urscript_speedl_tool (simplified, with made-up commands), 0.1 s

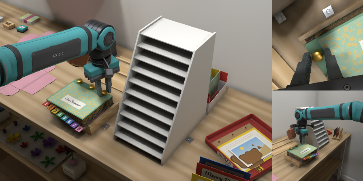R -130 787 991, 0 100 0, -81 0 -58, 26. Base. Camera 884, -1 62 78, 100 2 0

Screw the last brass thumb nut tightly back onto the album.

speedl(in_tool([0.000, 0.000, 0.000, 0.00, 0.01, -2.09]), a=5)
rq_move(196)
set_base([0.000, 0.000, 0.00])
